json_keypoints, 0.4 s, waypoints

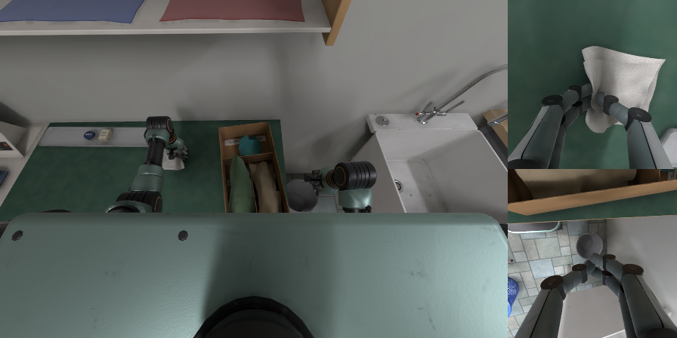R 326 -232 157, 25 5 -97, 97 0 25, 0, tips 0 -4 145, 12 5 146, -12 4 146. L 515 360 27, 0 5 -100, -8 100 5, 0, tips 0 12 145, 12 -6 147, -12 -4 147. Base. Head 0 66. Camera 113 1 770, 41 0 -91, 0 -100 0
{"right": {"points": [296.2, -238.5, 273.3, 316.2, -232.2, 154.7, 335.6, -232.1, 159.7], "thumb": [0.0, -4.5, 145.0], "index": [11.5, 4.5, 146.0], "middle": [-11.5, 3.9, 146.2]}, "left": {"points": [515.7, 354.1, 146.6, 514.3, 370.0, 27.2, 516.0, 350.0, 26.3], "thumb": [0.0, 12.3, 145.1], "index": [11.5, -5.6, 146.9], "middle": [-11.5, -4.2, 147.0]}, "base": [0.0, 0.0, 0.000], "head": [0.000, 1.149]}

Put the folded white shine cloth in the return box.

{"right": {"points": [295.5, -238.4, 273.3, 315.4, -232.1, 154.7, 335.3, -232.0, 159.8], "thumb": [0.0, -2.9, 144.8], "index": [11.5, 3.5, 145.5], "middle": [-11.5, 2.4, 145.4]}, "left": {"points": [513.0, 394.1, 237.1, 514.0, 394.8, 116.7, 518.5, 375.3, 118.3], "thumb": [0.0, -13.3, 131.5], "index": [11.5, 15.5, 135.4], "middle": [-11.5, 16.8, 135.2]}, "base": [0.0, -0.1, 0.000]}
